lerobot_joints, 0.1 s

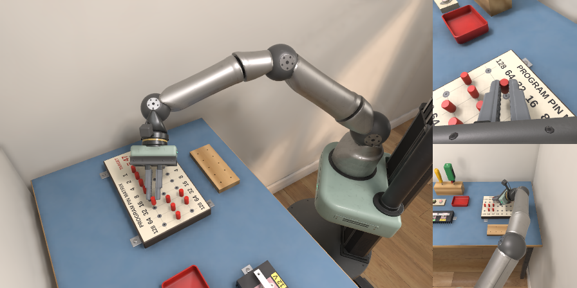R joints -8 53 38 62 28 63 -92, 565 467 888, -29 77 -57, 94 35 0, 10. Torso joints 332. Base. Camera 299 847 1499, 20 -69 -70, -95 -31 3
{"j1.pos": -8.2, "j2.pos": 53.2, "j3.pos": 38.0, "j4.pos": 62.4, "j5.pos": 27.8, "j6.pos": 62.6, "j7.pos": -91.6, "grip.pos": 9, "t1.pos": 331.5, "forward.pos": 0.0, "left.pos": 0.0, "turn_left.pos": 0.0}

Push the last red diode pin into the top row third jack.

{"j1.pos": -8.2, "j2.pos": 53.5, "j3.pos": 38.0, "j4.pos": 62.5, "j5.pos": 27.7, "j6.pos": 62.3, "j7.pos": -91.9, "grip.pos": 0, "t1.pos": 331.5, "forward.pos": -0.1, "left.pos": 0.1, "turn_left.pos": 0.0}
